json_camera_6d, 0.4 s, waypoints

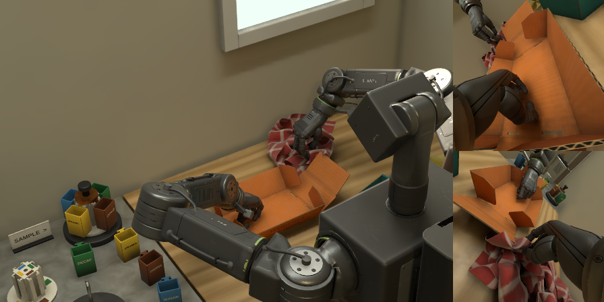R 215 5 1951, 5 82 57, -90 29 -33, 0, tips 14 39 102, 20 49 105, 3 43 102, -8 36 47, -18 35 43. L 59 183 1826, 6 81 58, -60 49 -63, 9, tips 14 -24 87, 15 -55 88, 5 -36 61, -8 -34 54, -18 -33 49. Base. Camera 1186, -5 -82 -57
{"right": {"position": [0.215, 0.005, 1.951], "rotation": [0.437, 0.495, -0.751, -0.898, 0.288, -0.333], "gripper": 0.000, "thumb": [0.014, 0.039, 0.102], "index": [0.020, 0.049, 0.105], "middle": [0.003, 0.043, 0.102], "ring": [-0.008, 0.036, 0.047], "little": [-0.018, 0.035, 0.043]}, "left": {"position": [0.059, 0.183, 1.826], "rotation": [0.800, 0.308, -0.514, -0.597, 0.492, -0.634], "gripper": 0.009, "thumb": [0.014, -0.024, 0.087], "index": [0.015, -0.055, 0.088], "middle": [0.005, -0.036, 0.061], "ring": [-0.008, -0.034, 0.054], "little": [-0.018, -0.033, 0.049]}, "base": [0.000, 0.000, 0.000]}

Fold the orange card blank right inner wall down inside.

{"right": {"position": [0.206, -0.028, 1.981], "rotation": [0.436, 0.495, -0.751, -0.898, 0.288, -0.332], "gripper": 0.000, "thumb": [0.017, 0.059, 0.090], "index": [0.017, 0.035, 0.099], "middle": [0.004, 0.036, 0.098], "ring": [-0.008, 0.036, 0.047], "little": [-0.018, 0.035, 0.043]}, "left": {"position": [0.059, 0.190, 1.829], "rotation": [0.799, 0.305, -0.518, -0.599, 0.485, -0.637], "gripper": 0.017, "thumb": [0.014, -0.020, 0.090], "index": [0.014, -0.060, 0.091], "middle": [0.005, -0.036, 0.061], "ring": [-0.008, -0.034, 0.054], "little": [-0.017, -0.033, 0.049]}, "base": [0.000, 0.000, 0.000]}
